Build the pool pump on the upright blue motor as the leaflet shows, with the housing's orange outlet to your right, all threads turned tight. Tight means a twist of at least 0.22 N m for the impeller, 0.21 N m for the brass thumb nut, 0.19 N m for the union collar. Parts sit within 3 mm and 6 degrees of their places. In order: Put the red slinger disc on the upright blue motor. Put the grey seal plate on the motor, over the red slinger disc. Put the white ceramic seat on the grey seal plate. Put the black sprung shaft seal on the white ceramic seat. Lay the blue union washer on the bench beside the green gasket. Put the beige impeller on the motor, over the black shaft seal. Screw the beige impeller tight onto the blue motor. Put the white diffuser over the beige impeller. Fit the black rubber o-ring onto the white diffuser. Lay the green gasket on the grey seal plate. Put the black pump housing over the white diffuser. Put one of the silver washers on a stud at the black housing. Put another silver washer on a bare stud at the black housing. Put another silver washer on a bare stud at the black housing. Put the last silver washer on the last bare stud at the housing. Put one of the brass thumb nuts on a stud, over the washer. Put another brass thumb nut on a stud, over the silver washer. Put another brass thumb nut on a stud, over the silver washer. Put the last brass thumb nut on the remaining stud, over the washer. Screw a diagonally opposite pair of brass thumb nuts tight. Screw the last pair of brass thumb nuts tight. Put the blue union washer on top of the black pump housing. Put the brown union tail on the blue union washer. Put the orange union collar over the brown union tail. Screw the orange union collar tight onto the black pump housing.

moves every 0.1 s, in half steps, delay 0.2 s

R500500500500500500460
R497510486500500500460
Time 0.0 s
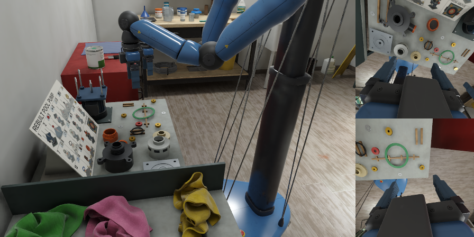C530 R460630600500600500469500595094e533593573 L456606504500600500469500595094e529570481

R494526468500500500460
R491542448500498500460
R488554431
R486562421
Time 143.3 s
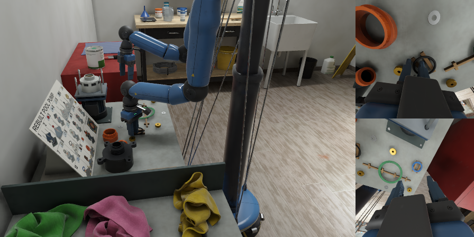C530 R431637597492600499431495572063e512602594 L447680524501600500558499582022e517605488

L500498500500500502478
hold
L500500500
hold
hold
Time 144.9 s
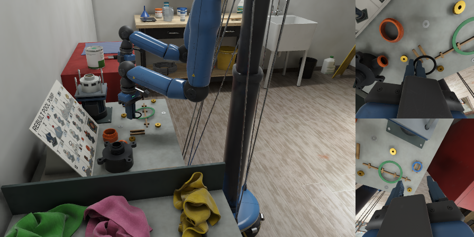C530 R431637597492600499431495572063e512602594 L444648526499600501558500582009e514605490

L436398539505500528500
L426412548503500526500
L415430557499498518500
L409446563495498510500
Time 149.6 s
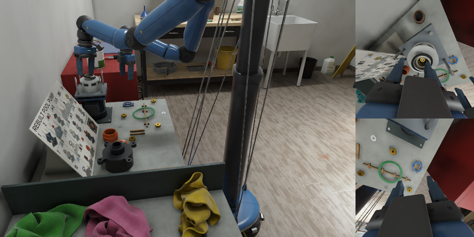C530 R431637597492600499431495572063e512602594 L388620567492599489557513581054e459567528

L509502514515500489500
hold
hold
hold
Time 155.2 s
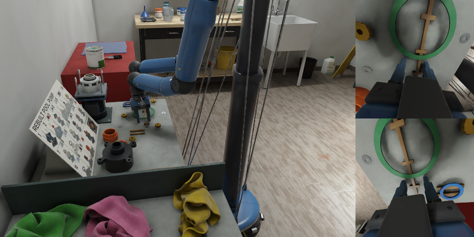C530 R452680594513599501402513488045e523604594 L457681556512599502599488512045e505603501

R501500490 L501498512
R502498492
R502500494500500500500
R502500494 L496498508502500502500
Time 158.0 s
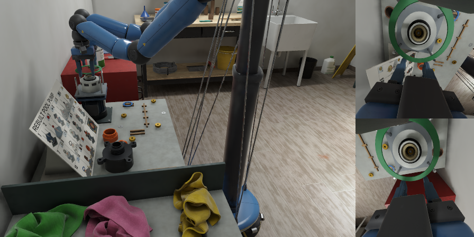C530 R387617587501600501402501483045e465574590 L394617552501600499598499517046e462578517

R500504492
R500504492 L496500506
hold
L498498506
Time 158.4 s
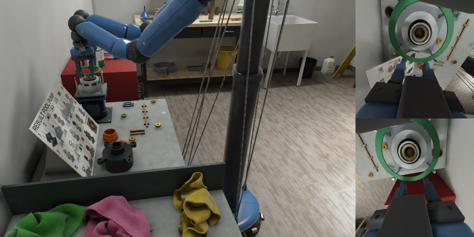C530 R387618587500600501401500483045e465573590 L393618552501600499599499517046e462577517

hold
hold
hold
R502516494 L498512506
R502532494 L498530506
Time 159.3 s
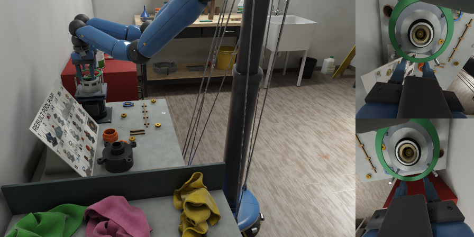C530 R387625587500600501401500483045e466575590 L393625552501600499599499517046e463578516

R504552494 L498550506
R502550494 L498548506
R502542494 L498540506
R502532494 L498530506
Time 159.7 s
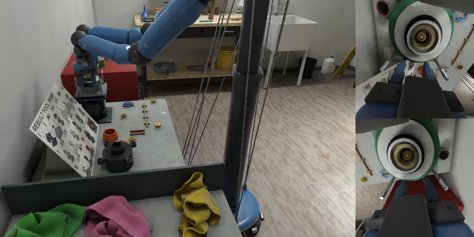C530 R387637587500600501402500483045e466575590 L393637552501600499599499517046e463579516

L498514506
R504504492498500498500
hold
hold
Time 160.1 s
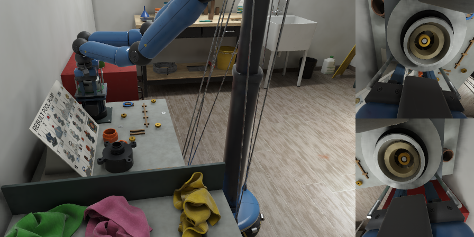C530 R387642587500600501401500483045e466574590 L393642552501600499599499517046e463579516

R500502500 L500502498
R500500506 L502500492
R500500508
hold
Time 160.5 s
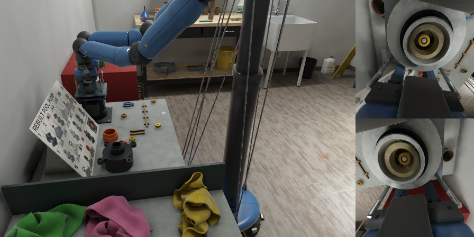C530 R387642587501600500402501483045e465574591 L393642551500600500599500517045e464580515

hold
hold
hold
R504476506500502502500 L507480490500498500533
R511452513500506504500 L515464475500494500500
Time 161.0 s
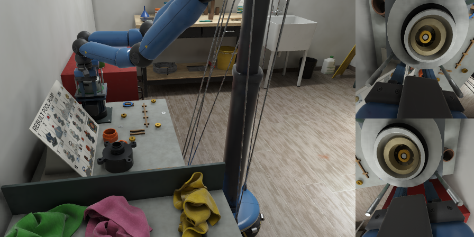C530 R387642588501600500402501482045e465574591 L393642551500600500598500517045e464580515

R530450534501516510500 L527474451500490500500
R551458553499526514500 L542494428500484500500
R569464560499530516500 L553506411500480500500
R581464556497532516500 L557512403500480500500
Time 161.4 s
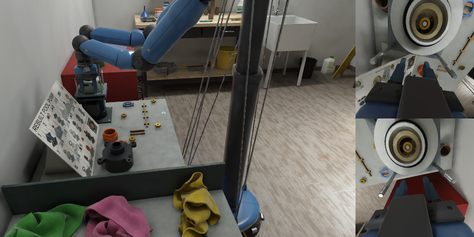C530 R391633594496600500400496491045e476584595 L397637543500600500597500523061e471588508

R594466533495534518500 L557518401500480500500
R600466505495534518500 L557520401498478498500
R597468483495532516500 L557520401498478498500
R589472473495528516500 L557520401500478500500
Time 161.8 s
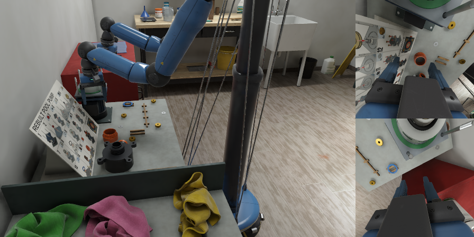C530 R409625603481598500403482516045e498598597 L410640522500600501592500538078e486598497

R571478472495524512500 L557520401500478500500
R553484475494518508500 L557520401498480500500
R529492486496510504500 L555520403498480500500
R510498495 L555520403500478498500
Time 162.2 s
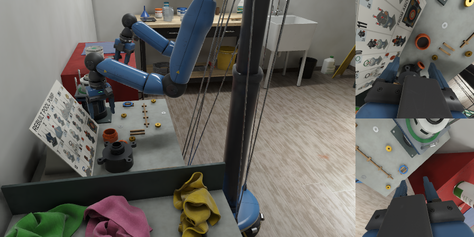C530 R427619598470596500411472536045e515603594 L423644500500600501585500553078e502603489

R500500498500500500500 L551522407500480498500
L548522415498482500500
R500500500 L537524434498486500500
L526524457498490500500
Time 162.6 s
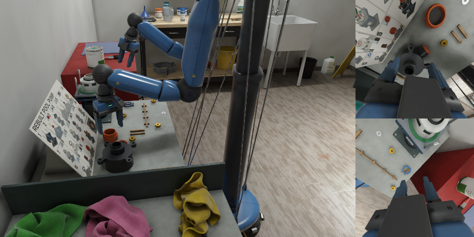C530 R429619597469595500412471538045e516603594 L435649479500600501575499566078e514605486

L513518477
hold
hold
hold
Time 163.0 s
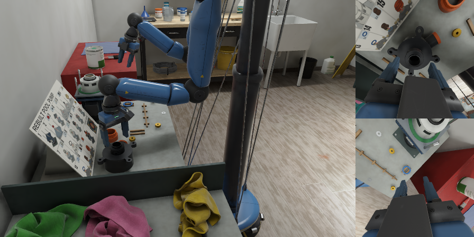C530 R429619597469595500412471538045e516603594 L440653471500600500571500570078e517605486

hold
hold
L500514500
L500530500
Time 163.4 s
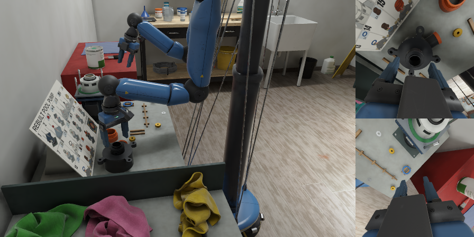C530 R429619597469595500412471538045e516603594 L440653471500600500571500570078e517605486

L500540500
L498542500
L498534500
L500524502
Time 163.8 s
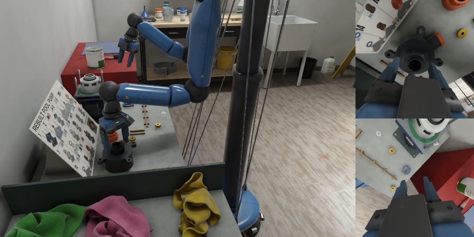C530 R429619597469595500412471538045e516603594 L439661471500600500571500570078e518605486

L500512502
L502504500
hold
hold
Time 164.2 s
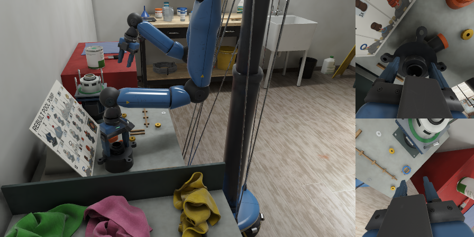C530 R429619597469595500412471538045e516603594 L439665471500600500571500570078e518605486

L500498500500498500473
hold
L500500500500500500500
hold
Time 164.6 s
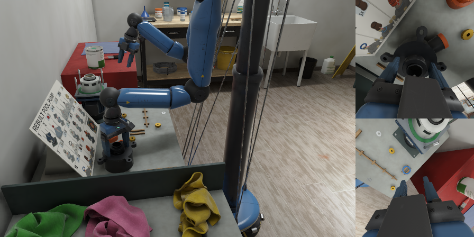C530 R429619597469595500412471538045e516603594 L439665471500600500571500571069e518605486

hold
hold
L500500500500500500491
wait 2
L498468502
L494436506500498500500
L483410515
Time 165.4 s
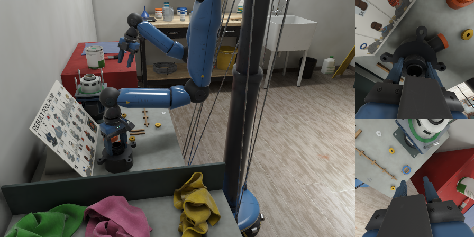C530 R429619597469595500412471538045e516603594 L440664471500600500571500571058e518605486

L471394528500496502500
L454394544501494510500
L439406557501496518500
L429420568501496520500
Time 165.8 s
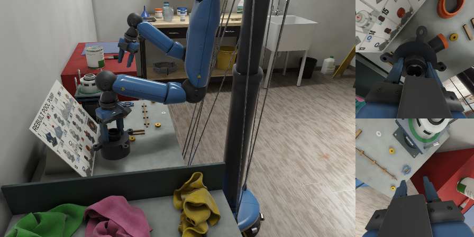C530 R429619597469595500412471538045e516603594 L435644475498600500569501573058e511605486

L424432576503496520500
L422440582505496516500
L422446586507496512500
L429446590507496510500
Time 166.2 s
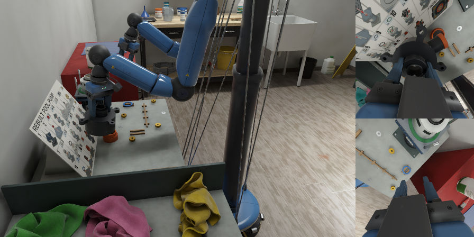C530 R429619597469595500412471538045e516603594 L417626493483599501565511575058e498603488

L435446594507496510500
L441446599509496512500
L449444603511498509500
L457444604508498506500
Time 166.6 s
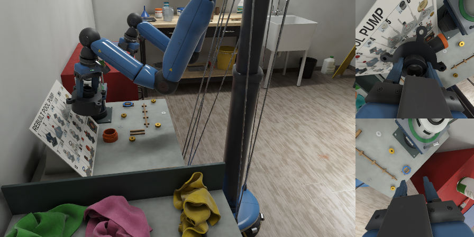C530 R429619597469595500412471538045e516603594 L403616511477597504562511577058e483597495

L466446608508496502500
L474448610508496500500
L480448611506496498500
L482452615506496494500
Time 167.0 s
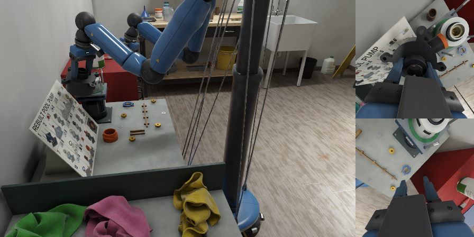C530 R429619597469595500412471538045e516603594 L394605535474596509560508580058e472589506

L486464613503498490500
L489490605495498482500
L493516591491496476500
L499532554487496475500
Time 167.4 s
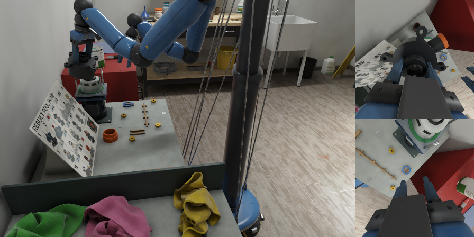C530 R429619597469595500412471538045e516603594 L390597560481598511558503581058e461575521

L505540516485498475500
L504538498491500484500
L502532496
L502530496
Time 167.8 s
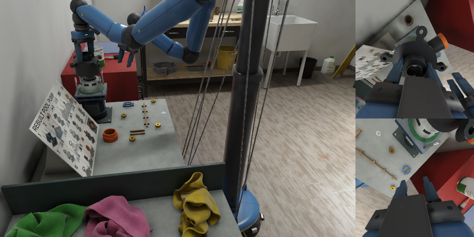C530 R429619597469595500412471538045e516603594 L390605570500600500556500583058e456564528

L504530498
L502522500
L500512500
L500506500
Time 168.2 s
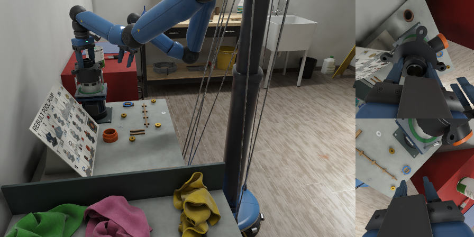C530 R429619597469595500412471538045e516603594 L390612569500600500557500582058e457566527

L502504498
L502502500
L500500500
hold
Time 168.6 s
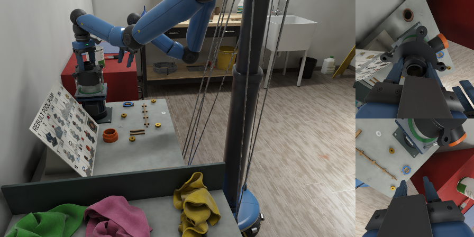C530 R429619597469595500412471538045e516603594 L390614569500600500557500582058e457566527

L502498500
L502498500
hold
hold
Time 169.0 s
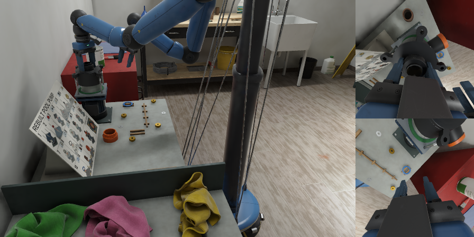C530 R429619597469595500412471538045e516603594 L390615569500600500557500582058e457566527

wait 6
L502504500
L502512500500502500500
L502510500
hold
hold
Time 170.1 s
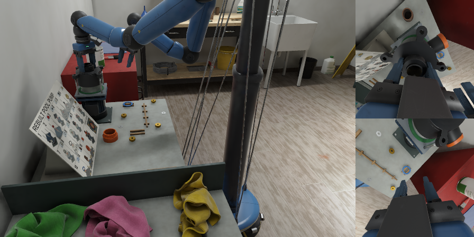C530 R429619597469595500412471538045e516603594 L390617569500600500557500582058e457566527

hold
L502512500
L502526500
L502530498
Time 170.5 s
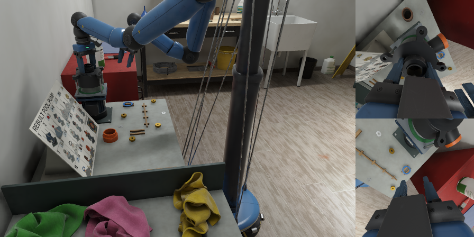C530 R429619597469595500412471538045e516603594 L390618570500600500557500582058e457566527

L500524500
L500512500
hold
hold
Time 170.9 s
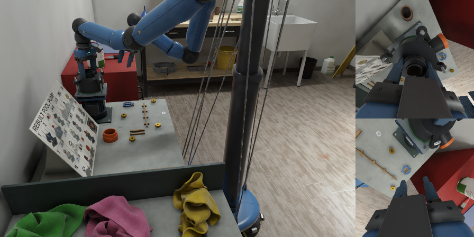C530 R429619597469595500412471538045e516603594 L390624570500600500557500582058e457567527

L502498500500500500510
hold
hold
hold
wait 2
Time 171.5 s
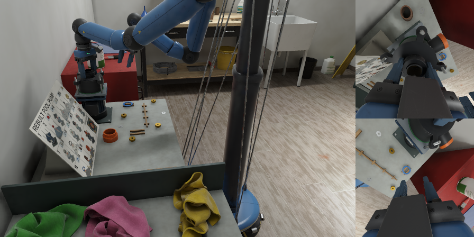C530 R429619597469595500412471538045e516603594 L390624570500600500557500582068e457567527

L502484498
L502454496
L507442478502494502500
L519454449504484508500
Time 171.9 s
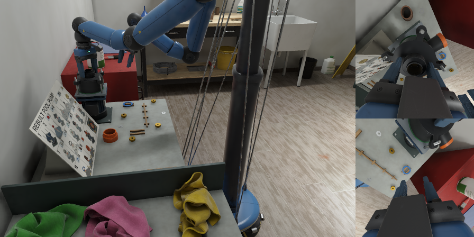C530 R429619597469595500412471538045e516603594 L390619569500600500557500582068e457567526

L530472426505474512500
L537498406505464514500
L542520392507454516500
L544534386507450516500
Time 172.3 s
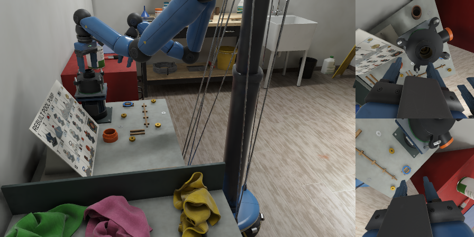C530 R429619597469595500412471538045e516603594 L396613555491600503541501591068e467582516

L546540385505450512500
L546544387500450504500
L546544387498450500500
L548544385498450496500
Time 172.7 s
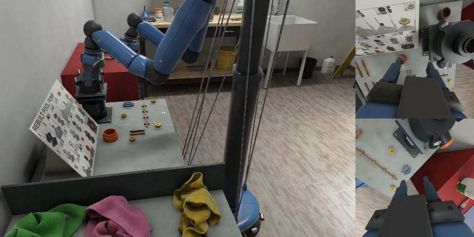C530 R429619597469595500412471538045e516603594 L406621530482598501505499600068e484596501

L550542385496450494500
L550542385494450494500
L550542387494450492500
L550542387496450492500
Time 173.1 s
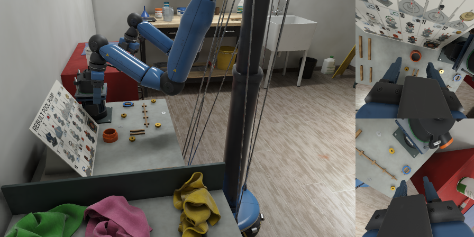C530 R429619597469595500412471538045e516603594 L417630505486599493467502594068e497602492

L552542389496450492500
L552542389493450490500
L550540389493450490500
L548540387494450496500
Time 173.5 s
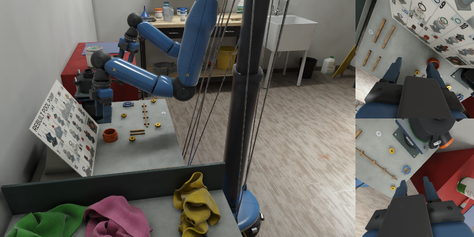C530 R429619597469595500412471538045e516603594 L428639480496599486434508575068e507604487

L548542387494450504500
L548542389492452508500
L548544389492452508500
L546550391492452508500
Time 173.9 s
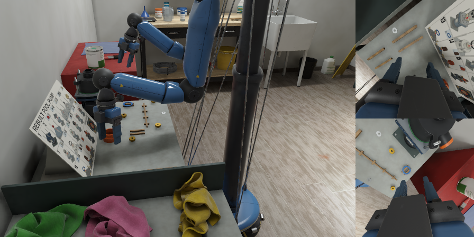C530 R429619597469595500412471538045e516603594 L439649455501598482411509545068e515605485

L543556398492452508500
L537568410492454508500
L528576426493458510500
L518572455492468508500
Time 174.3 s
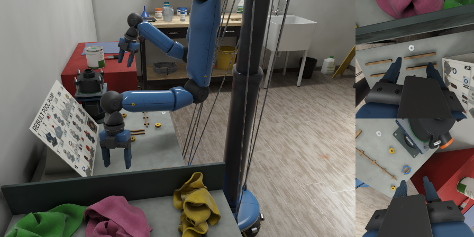C530 R429619597469595500412471538045e516603594 L449661433502598479401504509068e517605485

L509560480494480504500
L502534492498490502500
hold
hold
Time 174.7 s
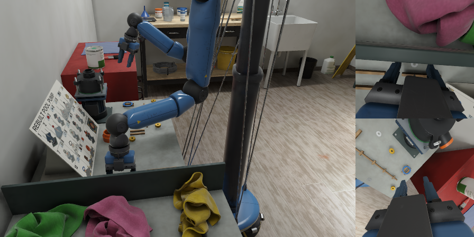C530 R429619597469595500412471538045e516603594 L452674427502597476400500491068e516605484

hold
hold
L498516500500500500467
L496532500
L496534500
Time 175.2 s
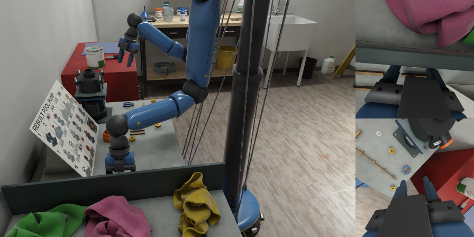C530 R429619597469595500412471538045e516603594 L452675427502597476400500491068e516605484

L498526500
L500514500
hold
hold
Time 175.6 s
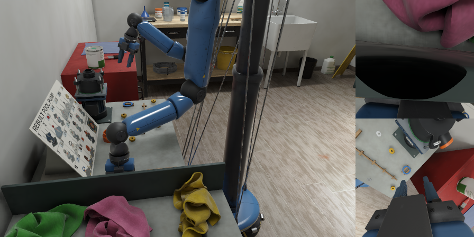C530 R429619597469595500412471538045e516603594 L451681427502597476400500491034e514605483

L500504500500500500484
hold
hold
hold
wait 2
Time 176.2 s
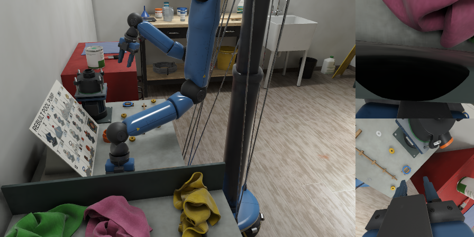C530 R429619597469595500412471538045e516603594 L451681427502597476400500491029e514605483

hold
hold
L491484520500504500500
L478464541500508500500
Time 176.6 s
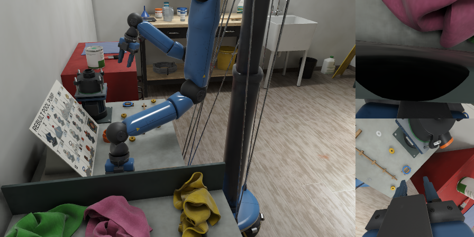C530 R429619597469595500412471538045e516603594 L451681427502597476400500491022e514605483

L461452562500510500500
L452450581500512500500
L447450591502514500500
L445450595502516500500
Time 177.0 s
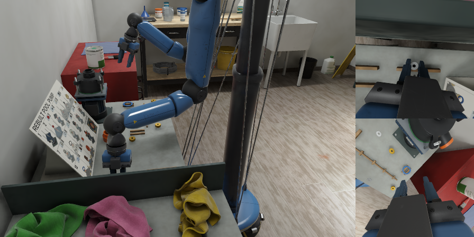C530 R429619597469595500412471538045e516603594 L444673437501597476400500497022e516605485

L443450595502516500500
L443450595502516500500
L443450597502516500500
L441450597502516500500
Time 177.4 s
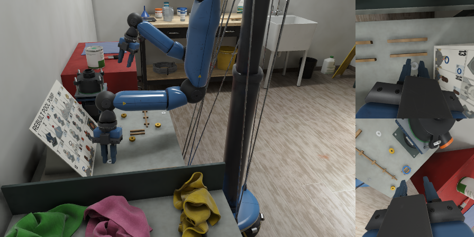C530 R429619597469595500412471538045e516603594 L432662458498597476400500509022e511605485

L441450597502516500500
L443450597502516500500
L443450595502516500500
L443450595500514500500
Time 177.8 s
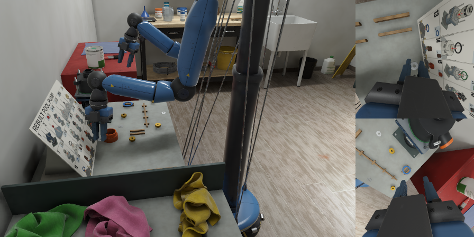C530 R429619597469595500412471538045e516603594 L420651479495597477402500521022e500603488

L443450595500514500500
L443450595502516500500
L443450597502516502500
L445450597500516502500
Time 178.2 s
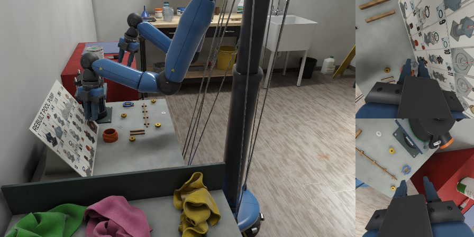C530 R429619597469595500412471538045e516603594 L407640500493597478405500533022e485598496

L445450595500516500500
L443450595500516500500
L443450595500516502500
L445450595500514502500
